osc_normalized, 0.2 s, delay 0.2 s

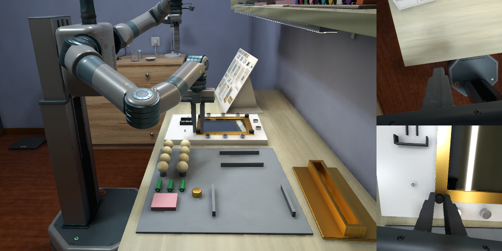R 524 -237 46, 0 0 -100, 99 -11 0, 18. L 402 339 301, 0 0 -100, 0 -100 0, 0. Base. Camera 557 -1406 512, -6 93 -36, 100 5 -3

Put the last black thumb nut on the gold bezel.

[-0.003, 0.000, 0.003, 0.002, 0.005, 0.668, 0.49, 0.000, 0.000, 0.000, 0.000, 0.000, 0.000, 1.00, 0.000, 0.000, 0.000]
